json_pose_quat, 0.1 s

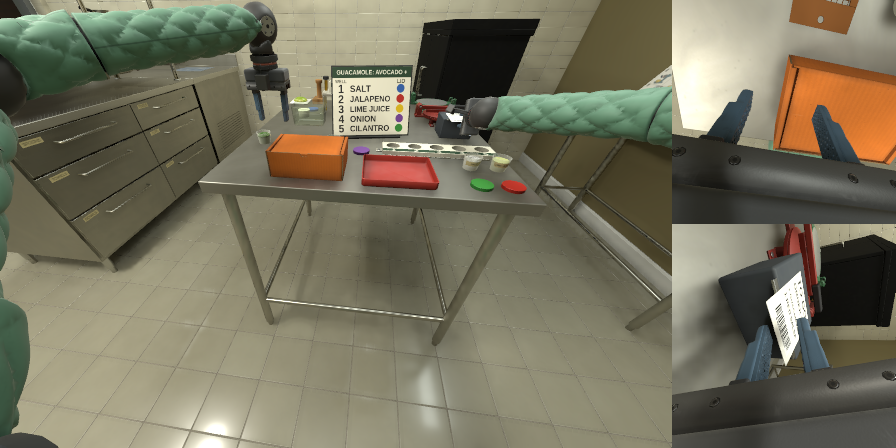R 1138 -343 81, 94 -3 -34, 34 -1 94, 28. L 881 288 143, 3 0 -100, -5 -100 0, 65. Base. Camera 149 11 345, 77 9 -63, 12 -99 0
{"right": {"position": [1.138, -0.343, 0.081], "rotation": [0.414, 0.588, 0.570, 0.397], "gripper": 0.028}, "left": {"position": [0.881, 0.288, 0.143], "rotation": [0.001, 1.000, -0.025, 0.015], "gripper": 0.065}, "base": [0.000, 0.000, 0.000]}

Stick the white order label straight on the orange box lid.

{"left": {"position": [0.883, 0.289, 0.143], "rotation": [0.001, 1.000, -0.009, 0.018]}}
